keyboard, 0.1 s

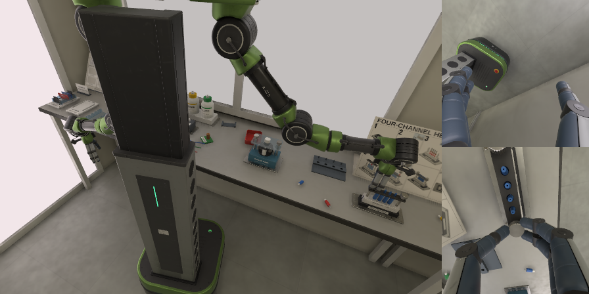R 651 691 645, -1 100 -1, -52 -1 -86, 15, tips 0 -17 144, 12 15 146, -12 15 146. L -684 898 1030, 23 97 -8, -30 15 94, 126, tips 0 75 145, 12 -74 147, -12 -74 147. Base. Camera 1663, 2 63 78, 100 -4 0

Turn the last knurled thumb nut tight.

R> e12 x15
